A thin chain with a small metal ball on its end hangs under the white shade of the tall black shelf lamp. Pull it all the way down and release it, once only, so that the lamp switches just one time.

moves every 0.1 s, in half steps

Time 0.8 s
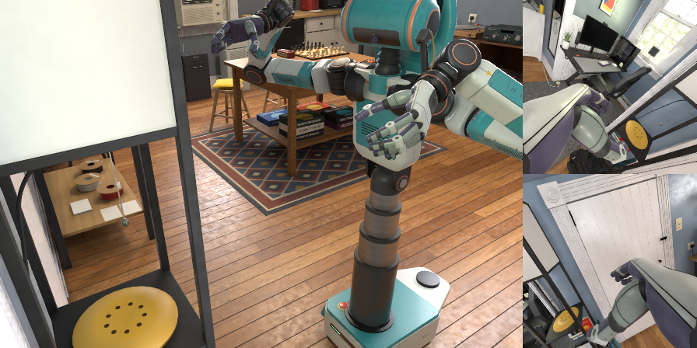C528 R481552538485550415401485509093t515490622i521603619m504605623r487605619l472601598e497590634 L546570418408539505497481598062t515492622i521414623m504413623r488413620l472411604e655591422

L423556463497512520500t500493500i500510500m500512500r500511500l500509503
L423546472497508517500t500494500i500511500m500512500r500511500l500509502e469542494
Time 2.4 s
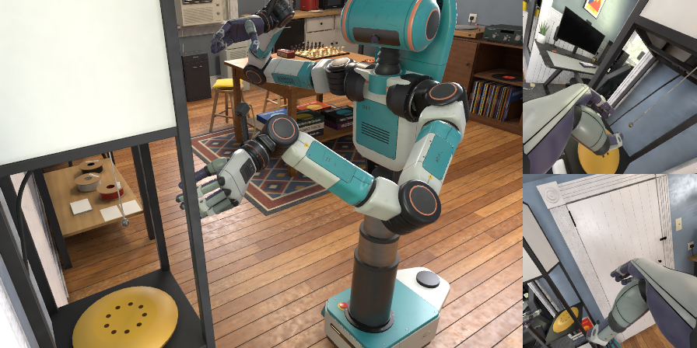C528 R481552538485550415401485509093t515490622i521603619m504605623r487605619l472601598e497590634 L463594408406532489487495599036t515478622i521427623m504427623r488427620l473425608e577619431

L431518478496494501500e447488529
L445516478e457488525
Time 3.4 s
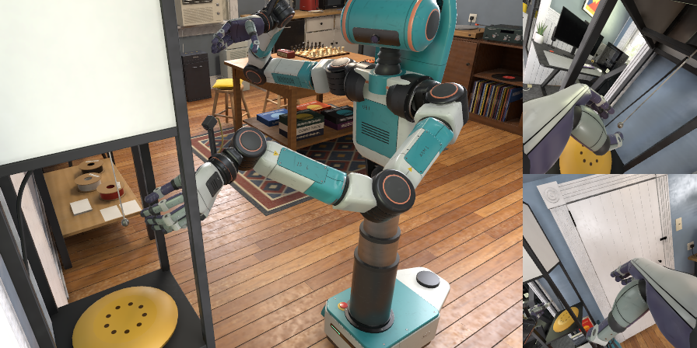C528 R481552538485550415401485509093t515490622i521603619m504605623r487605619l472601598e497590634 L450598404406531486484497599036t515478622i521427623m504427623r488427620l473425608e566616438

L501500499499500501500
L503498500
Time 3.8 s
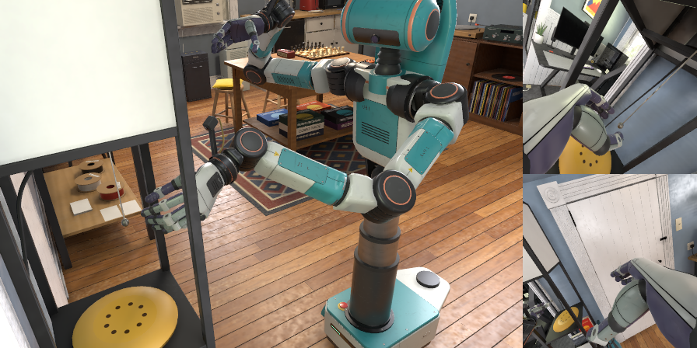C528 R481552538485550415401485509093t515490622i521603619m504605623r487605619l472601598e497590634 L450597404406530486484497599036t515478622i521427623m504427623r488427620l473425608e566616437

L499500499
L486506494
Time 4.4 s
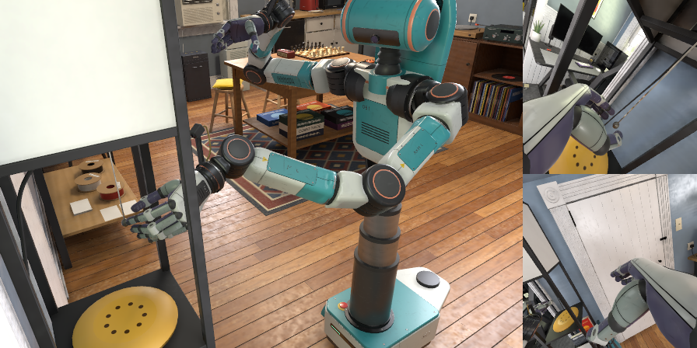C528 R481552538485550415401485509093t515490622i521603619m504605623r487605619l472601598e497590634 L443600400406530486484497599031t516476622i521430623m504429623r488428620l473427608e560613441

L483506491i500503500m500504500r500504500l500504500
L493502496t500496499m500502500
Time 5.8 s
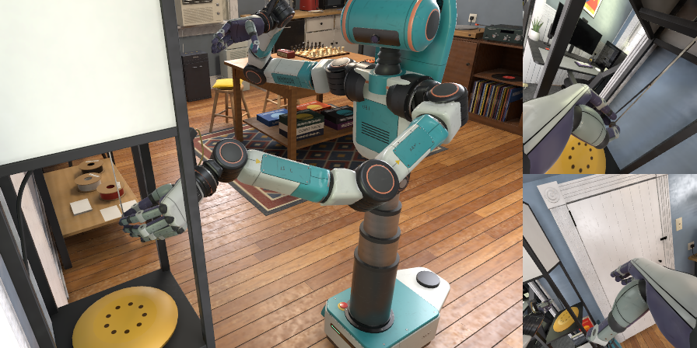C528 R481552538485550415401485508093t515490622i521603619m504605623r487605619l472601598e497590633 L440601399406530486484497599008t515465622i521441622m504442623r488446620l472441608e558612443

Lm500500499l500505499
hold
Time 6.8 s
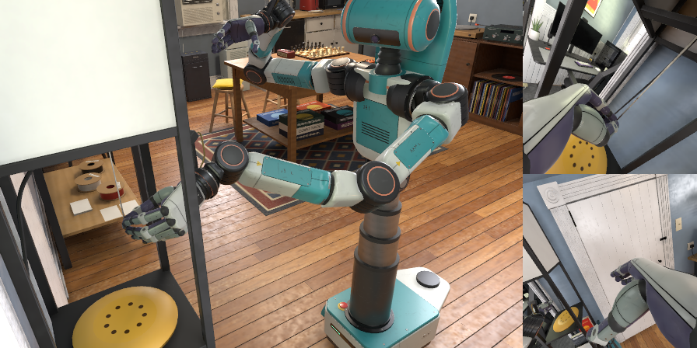C528 R482552538485550415401485509093t515490622i521603619m504605623r487605619l472601598e497590634 L441603400406530486484497599000t519457620i520445621m502446622r488445620l472443608e559613443

L497530497t500475485m502514493e503506500
L497530497i499511495m503509495
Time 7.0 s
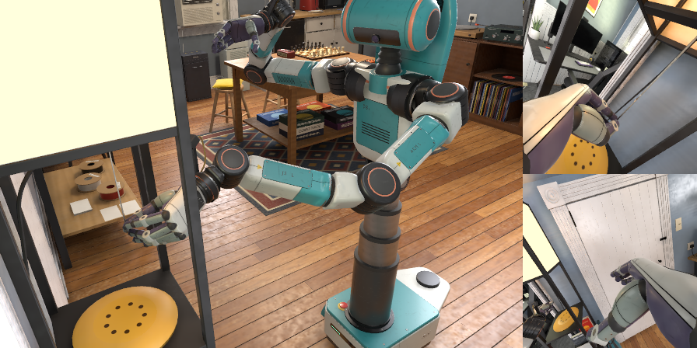C528 R482552538485550415401485509093t515490622i521603619m504605623r487605619l472601598e497590634 L441606400406530486484498599000t519456619i521445621m502448621r488445620l472443608e559614443

L496526496
L496520496t497476486i499512495
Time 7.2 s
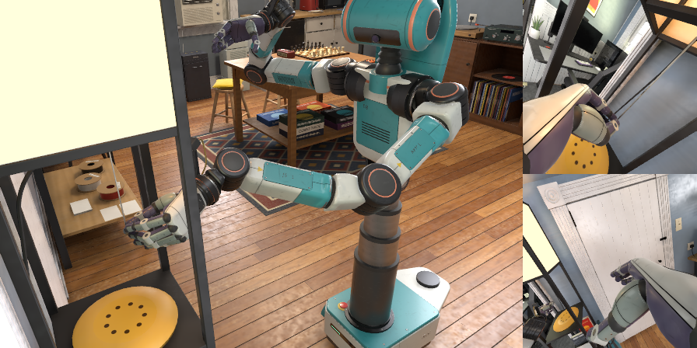C528 R482552538485550415401485509093t515490622i521603619m504605623r487605619l472601598e497590634 L441606400405529486484497599000t520456619i520445621m503448621r488445620l472443608e560615443

Lt500473484i500510496m502507497
hold
hold
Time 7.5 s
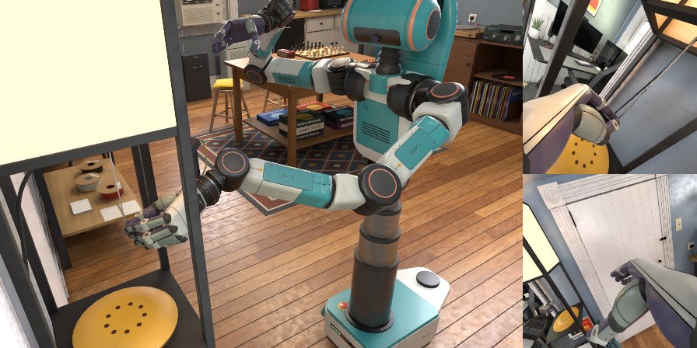C528 R482552538485550415401485509093t515490622i521603619m504605623r487605619l472601598e497590634 L441607400405529486484497599000t522455619i522445621m504447622r488445620l472443608e560615443

Lt499475485
Lt497483490i499506498m500502497r500497500l500497500
Lt495502499i500496501m500493500r500493500l500492501
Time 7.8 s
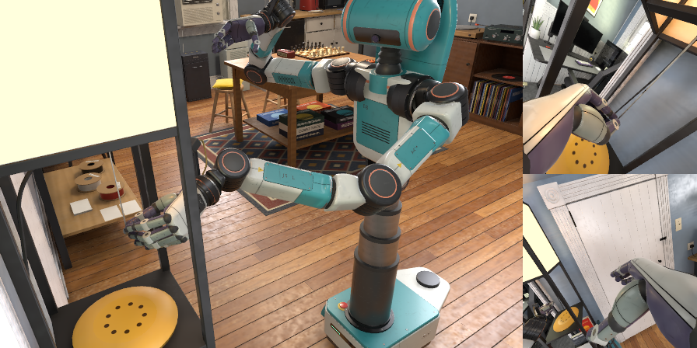C528 R482552538485550415401485509093t515490622i521603619m504605623r487605619l472601598e497590634 L441607400405529486484498599000t521455619i522444621m504446621r488444620l472442608e560615443

Lt493515503i500490502m500490501r500488500l500490500
Lt493517503i500488502m500490501
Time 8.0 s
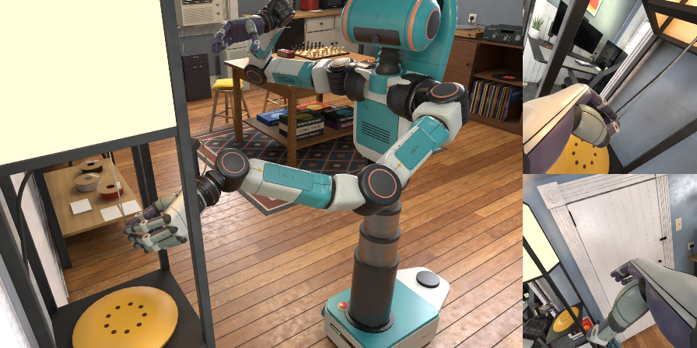C528 R482552538485550415401485509093t515490622i521603619m504605623r487605619l472601598e497590634 L441607400406530486484497599008t519463620i522439622m504440622r488437620l472435608e560615443

Lt493517503i499489502m500491501l501497500
Lt497508501i499496501l501498500
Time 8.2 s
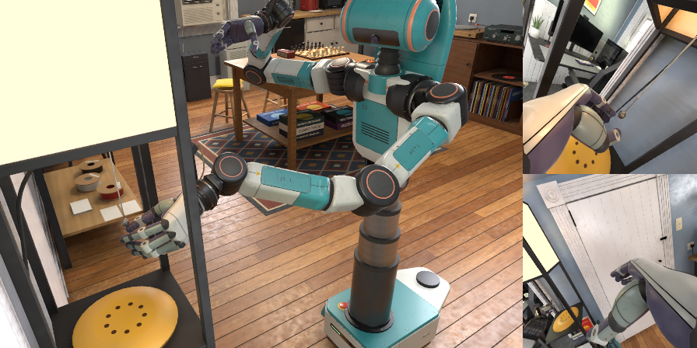C528 R481552538485550415401485509093t515490622i521603619m504605623r487605619l472601598e497590634 L440609399406530486484497599024t514472622i521432623m504435622r488433620l473433608e559615443

Lt500501500i499500500l500498500
L504498501
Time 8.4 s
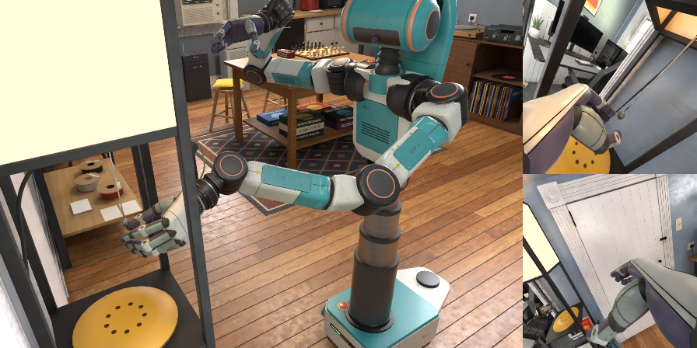C528 R481552538485550415401485509093t515490622i521603619m504605623r487605619l472601598e497590634 L440609399406530486484497599025t514473622i521433623m504433623r488433620l473432608e559615443

L514500506t501502500i500498500m500496501r500496500l500495500
L532498510t501506500i500493500m500493500r500493500l500492499
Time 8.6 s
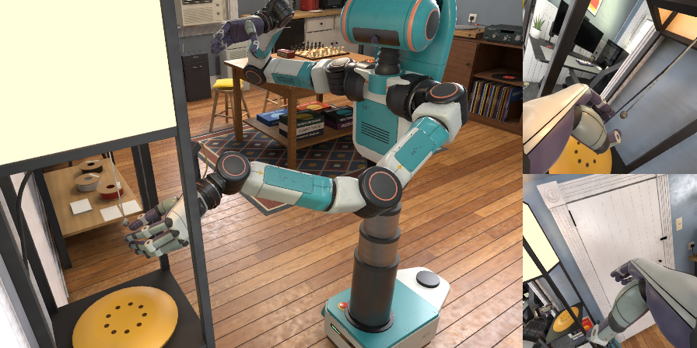C528 R481552538485550415401485508093t515490622i521603619m504605623r487605619l472601598e497590634 L443609400406530486484497599027t515474622i521432623m504431623r488431620l473430608e561616443

L553496521t500510500i500490500m500490500r500490500l500490499
L569500528t500511500i500489500m500489500r500489500l500489498e558538468
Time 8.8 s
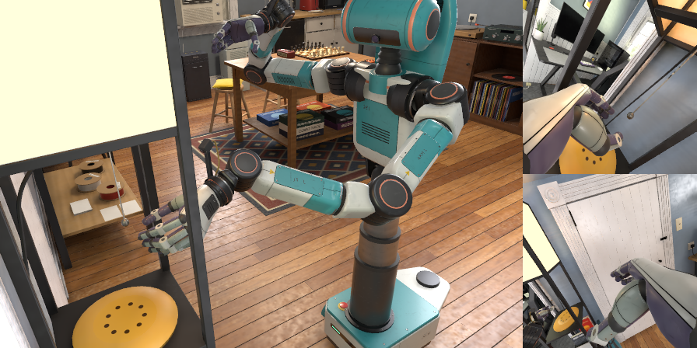C528 R482552538485550415401485508093t515490622i521603619m504605623r487605619l472601598e497590634 L447608402406530485484497599036t515478622i521427623m504427623r488426620l473425608e566620440

L580500534t500512500i500489500m500489500r500489500l500489498e567536466
L587498538t500512500i500489500m500489500r500489500l500489497e570534469
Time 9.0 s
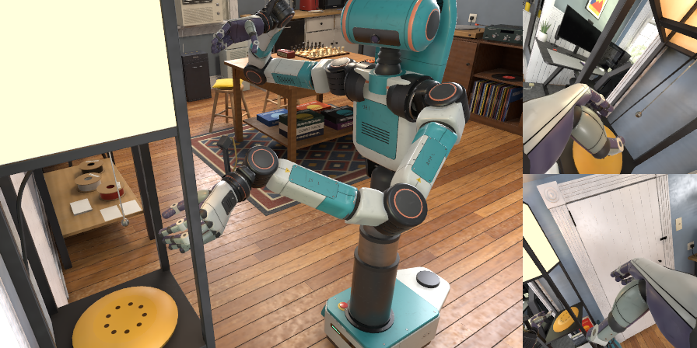C528 R481552538485550415401485509093t515490622i521603619m504605623r487605619l472601598e497590634 L458608406406530486484497599053t515486622i521418623m504418623r487418620l473416606e573624436

L584500535t500510500i500490499m500490500r500490500l500492498e565530476
L573500529l500494498e557522481
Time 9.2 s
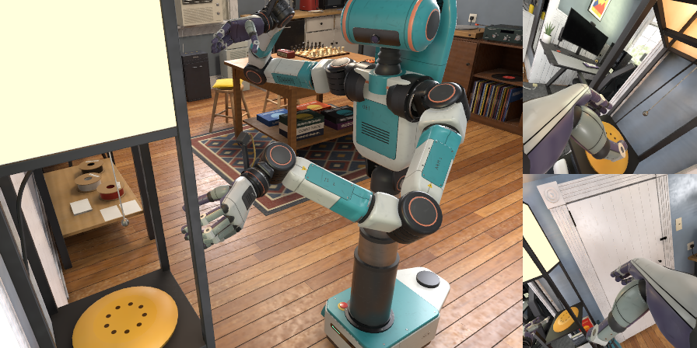C528 R481552538485550415401485509093t515490622i521603619m504605623r487605619l472601598e497590634 L467608410406530486484497599065t515493622i521412623m504412623r487412620l472411604e580627433

L556500521l500497499e544514485
L539500515
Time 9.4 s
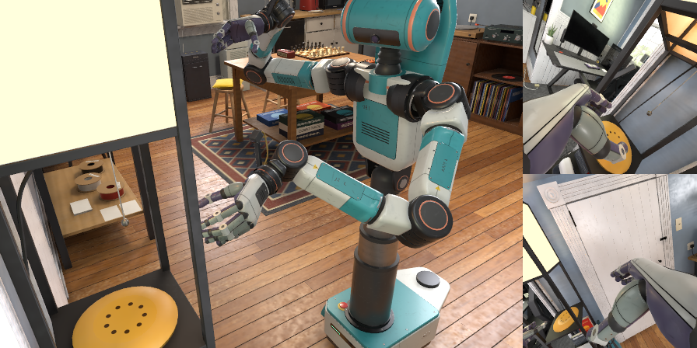C528 R481552538485550415401485509093t515490622i521603619m504605623r487605619l472601598e497590634 L472609412406530486484497599069t515494622i521410623m504410623r487410620l472409604e585629432

L521500507t500501500
hold
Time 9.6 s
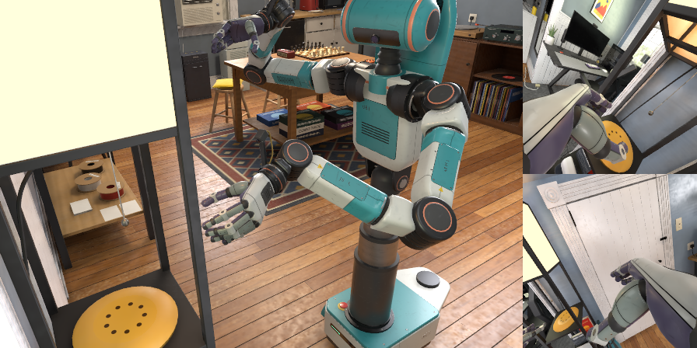C528 R481552538485550415401485509093t515490622i521603619m504605623r487605619l472601598e497590634 L474608413406530486484497599069t515495622i521410623m504410623r487410620l472409604e587630431

hold
hold
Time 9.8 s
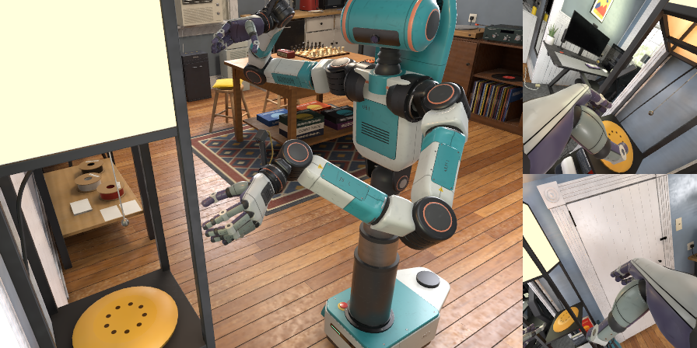C528 R481552538485550415401485509093t515490622i521603619m504605623r487605619l472601598e497590634 L474608413406530486484497599070t515495622i521410623m504410623r487410620l472409604e587630431

hold
hold
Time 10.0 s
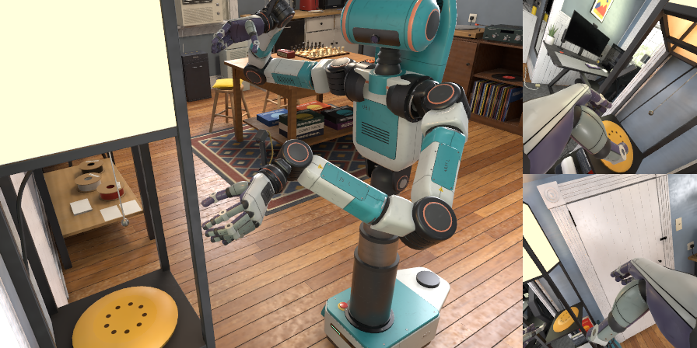C528 R481552538485550415401485509093t515490622i521603619m504605623r487605619l472601598e497590634 L474608413406530486484497599070t515495622i521410623m504410623r487410620l472409604e587630431

hold
hold
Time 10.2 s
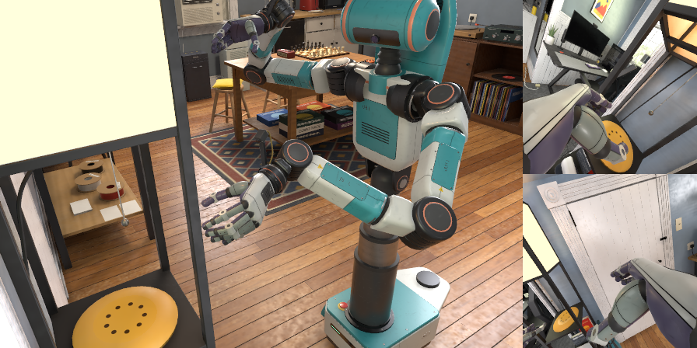C528 R481552538485550415401485509093t515490622i521603619m504605623r487605619l472601598e497590634 L474608413406530486484497599070t515495622i521410623m504410623r487410620l472409604e587630431

hold
hold
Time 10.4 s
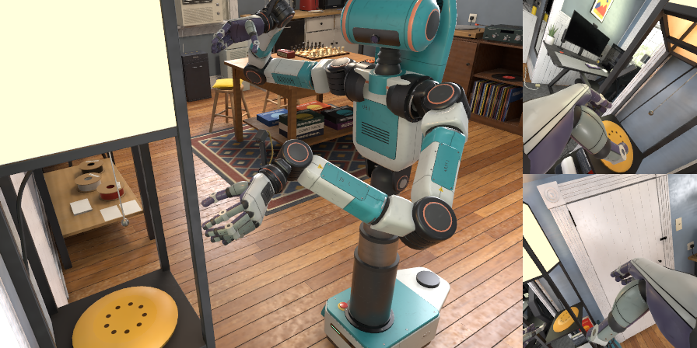C528 R481552538485550415401485509093t515490622i521603619m504605623r487605619l472601598e497590634 L474608413406530486484497599070t515495622i521410623m504410623r487410620l472409604e587630431

done
